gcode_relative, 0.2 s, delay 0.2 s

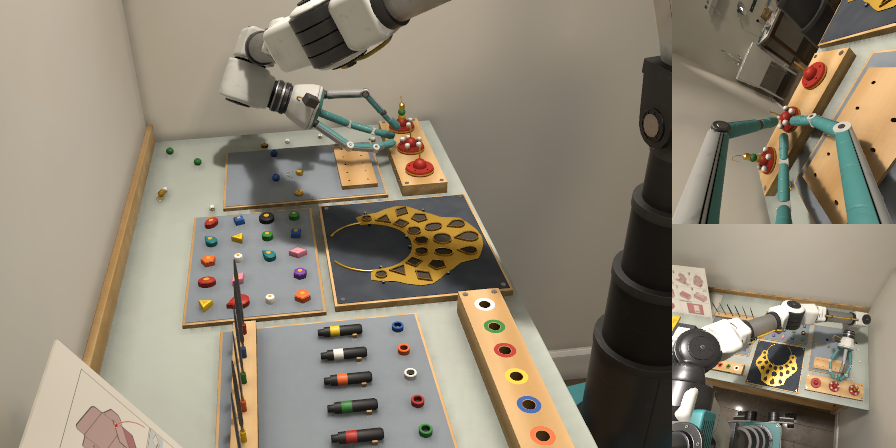R -442 -296 53, 27 89 -37, -10 -36 -93, 21, tips 0 -17 200, 15 8 200, -15 8 199. Base. Camera 787 -716 658, -83 21 -53, 27 96 -4

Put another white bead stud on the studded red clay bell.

G91 G1 X0.7 Y3.0 Z-0.4 A0.0 B0.0 C0.0 S21.5
